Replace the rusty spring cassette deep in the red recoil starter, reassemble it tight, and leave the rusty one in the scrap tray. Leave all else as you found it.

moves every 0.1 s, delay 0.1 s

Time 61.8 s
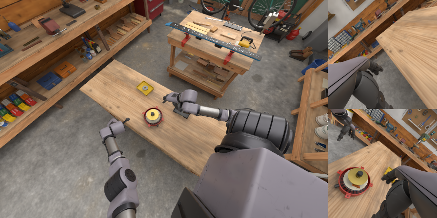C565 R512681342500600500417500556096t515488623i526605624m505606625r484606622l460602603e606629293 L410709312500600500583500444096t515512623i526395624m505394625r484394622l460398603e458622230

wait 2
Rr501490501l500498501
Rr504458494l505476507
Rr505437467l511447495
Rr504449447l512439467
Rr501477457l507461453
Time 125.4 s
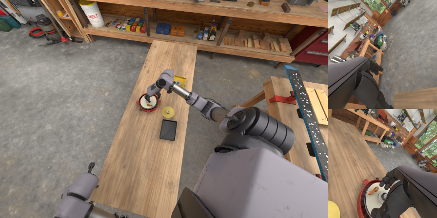C565 R481674353500600499405500470055t515512624i524581625m505583625r489540566l473538559e563635311 L400663214496597477597509521096t515512623i526395624m505394625r484394622l460398603e480647174

R478505510t500499500i500499500m500499500r500500501l500500501
R491506504t500499500i500501500m500499500r500500501
Rl500500501
hold
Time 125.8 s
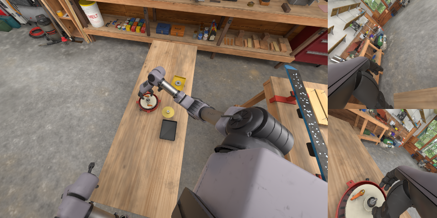C565 R470675358500600499405500470051t515514624i523579625m505581625r489540566l473538560e548634311 L400663214496597477597509521096t515512623i526395624m505394625r484394622l460398603e480647174

hold
R500500501
R500501501
R500508501
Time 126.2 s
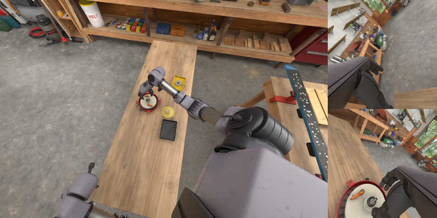C565 R470675358500600500405500470052t515514624i524580625m505581625r489540566l473538560e548634311 L400663214496597477597509521096t515512623i526395624m505394625r484394622l460398603e480647174

R501518500t500502500i500498500m500498500
R501527500t500501500i500499500m500499500
R501532500t500506500i500497500m500498500r500500499l500500499
R500526500t500501500i500499500r500501500
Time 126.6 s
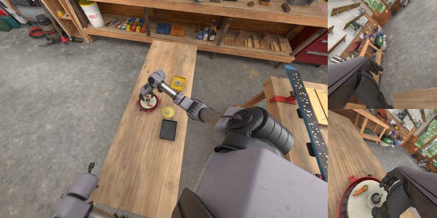C565 R470684359500600500405500470050t515515624i523579625m505579625r489540566l473538560e547635310 L400663214496597477597509521096t515512623i526395624m505394625r484394622l460398603e480647174

R500517499t500504500i500496500m500495500r500500501
R500508500t500504500i499493500m500493500r500500501
Ri500495500m500495500l500500501
Rt500504500i500501500m500495500
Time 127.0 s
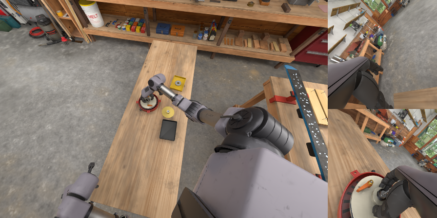C565 R470690359500600500405500470040t515519624i523575625m505574625r489540567l473538559e545635308 L400663214496597477597509521096t515512623i526395624m505394625r484394622l460398603e480647174

Rt500499500i500499500m500498500
Rt500506499i500496499m500497499r500500499l500500499
Rt500513498i499492499m500494498r500500497l500500497
Rt501515497m500494498
Rm500494498r500500497l500500497
R500499500t501514497i499493499m500493498r500500497l500500498
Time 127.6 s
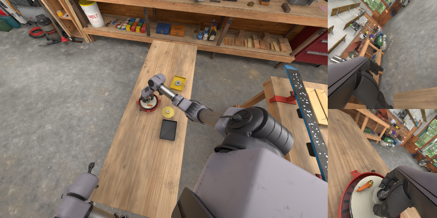C565 R470690358500600500405500470036t515521624i523574625m505572625r489540564l473538557e545635308 L400663214496597477597509521096t515512623i526395624m505394625r484394622l460398603e480647174

R500491500t501515497i499491499m500491498r500500497l500500498
R499480500r500500497l500500498
R500464501t502516496i499490498r500500497l500500498
R502454502t502517496m500491497l500501498
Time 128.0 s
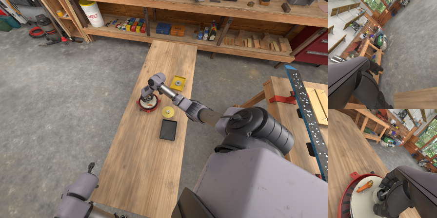C565 R470686358500600500405500470036t515521624i523573626m505571625r489540561l473538555e546635309 L400663214496597477597509521096t515512623i526395624m505394625r484394622l460398603e480647174

R513458505r500501497l500501498
R527469509
R540488513
R548502516r500501499l500501499
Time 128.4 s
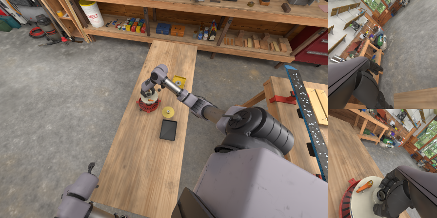C565 R476670360500600500405500470035t515521624i523573625m505571625r488541557l473539552e555633314 L400663214496597477597509521096t515512623i526395624m505394625r484394622l460398603e480647174

R550509516
R551510516
R551510517
R549512516
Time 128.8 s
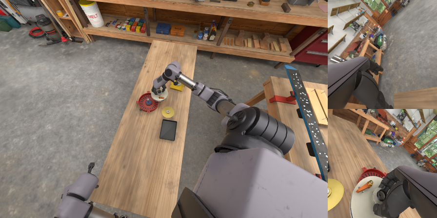C565 R496672367500600500405500470035t515521624i523573625m505571625r488542556l472540552e577624321 L400663214496597477597509521096t515512623i526395624m505394625r484394622l460398603e480647174

R540523513
R531535510
R516541505
R505538501
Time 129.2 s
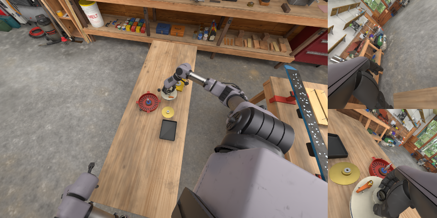C565 R514682372500600500405500470035t515521624i523573625m505571625r488542556l472540552e588618323 L400663214496597477597509521096t515512623i526395624m505394625r484394622l460398603e480647174

R499527500
R499516500
R500507500
hold
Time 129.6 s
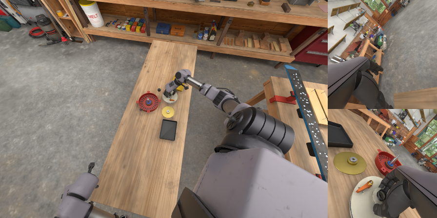C565 R515695373500600500405500470035t515521624i523573625m505571625r488542556l472540552e582624320 L400663214496597477597509521096t515512623i526395624m505394625r484394622l460398603e480647174

hold
Rt501509499i500496500m500496499
Rt500501500i500500501m500499500
R500499500t500499500i500501500m500501500
R500499500
R500498500t500499500i500501500m500501500
R500496500i500501500m500501500
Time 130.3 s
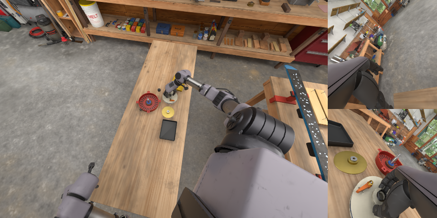C565 R515695372500600500405500470039t515519624i523574626m505572625r488542556l472540552e582624320 L400663214496597477597509521096t515512623i526395624m505394625r484394622l460398603e480647174

R500489500t500496500i500505500m500505500
R499481500t500494500i501506500m500507500r500499505l500499504
R495470499500499500500t500495500r500498506
R489462497500498500500t500501500i500499500m500501500r500498506l500499505
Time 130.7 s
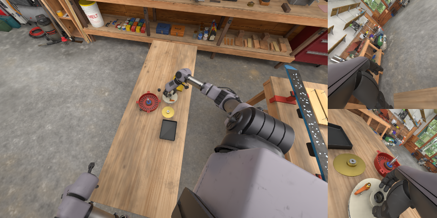C565 R515690372500600500405500470047t515516625i523578626m505577625r488542557l472539552e585622321 L400663214496597477597509521096t515512623i526395624m505394625r484394622l460398603e480647174

R476464493500497500500t500499500i500501500m500502500r500499505l500499504
R463473488499496500500t500495500i500504500m500505500r500500504l500499504
R455485485499494500500t500491500i501508500m500508500
R451493485500493500500t500493500
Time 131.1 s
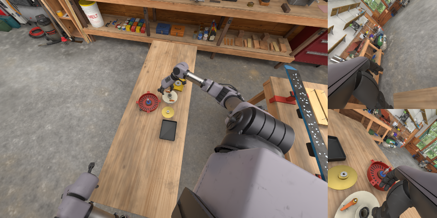C565 R506676370500600500406500466052t515513625i524581626m505581626r489540565l473538558e583620323 L400663214496597477597509521096t515512623i526395624m505394625r484394622l460398603e480647174

R450497485500494500500m500504500
R450497484500494500500
R453497485500494500500
R456498486500494500500
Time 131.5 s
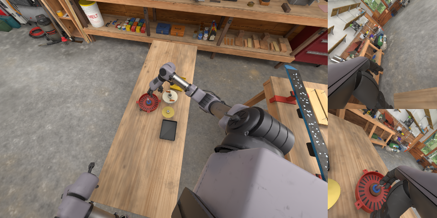C565 R485674363500600500410500457065t515506625i524587626m505587626r489540566l473538560e561630318 L400663214496597477597509521096t515512623i526395624m505394625r484394622l460398603e480647174

R467502489500496500500
R480505493500498500500
R492505497
hold
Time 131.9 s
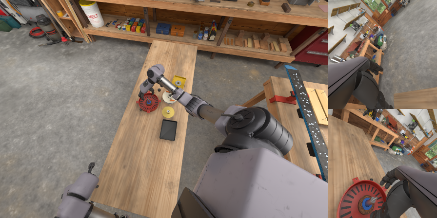C565 R471675359500600499412500452066t515506625i524587626m505587625r489540566l473538560e544631314 L400663214496597477597509521096t515512623i526395624m505394625r484394622l460398603e480647174

hold
hold
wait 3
R501500501
hold
